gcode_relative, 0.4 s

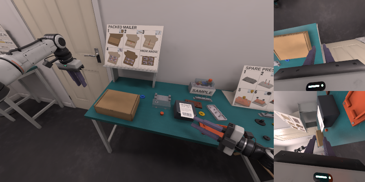R 453 -308 105, 71 68 -19, -33 8 -94, 32. L 660 356 203, 14 -4 -99, 26 97 0, 32. Base. Head 0 39. Camera 155 1 564, 77 1 -64, 1 -100 0

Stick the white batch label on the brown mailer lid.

T1 G91 G1 X24.0 Y-5.5 Z-19.1
